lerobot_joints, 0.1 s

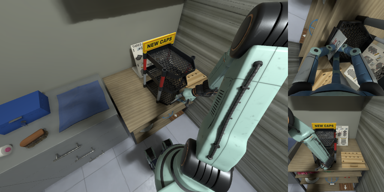R joints 49 24 130 72 39 -127, 317 -218 72, 43 26 -87, 87 16 47, 1, tips 0 -10 147, 6 5 146, -6 5 146. Torso joints 235. Base. Camera 41 182 691, 53 -22 -82, -39 -92 0
{"j1.pos": 49.3, "j2.pos": 23.9, "j3.pos": 130.0, "j4.pos": 72.3, "j5.pos": 38.8, "j6.pos": -127.1, "grip.pos": 1, "thumb_x.pos": 0.0, "thumb_y.pos": -10.2, "thumb_z.pos": 146.8, "index_x.pos": 6.4, "index_y.pos": 5.5, "index_z.pos": 146.1, "middle_x.pos": -6.0, "middle_y.pos": 4.5, "middle_z.pos": 146.2, "t1.pos": 234.9, "forward.pos": 0.0, "left.pos": 0.0, "turn_left.pos": 0.0}

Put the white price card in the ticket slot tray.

{"j1.pos": 48.5, "j2.pos": 24.0, "j3.pos": 129.5, "j4.pos": 72.5, "j5.pos": 38.6, "j6.pos": -126.4, "grip.pos": 0, "thumb_x.pos": 0.0, "thumb_y.pos": -2.6, "thumb_z.pos": 143.1, "index_x.pos": -0.1, "index_y.pos": -0.3, "index_z.pos": 142.2, "middle_x.pos": 0.1, "middle_y.pos": -0.5, "middle_z.pos": 142.2, "t1.pos": 234.9, "forward.pos": 0.0, "left.pos": 0.0, "turn_left.pos": 0.0}
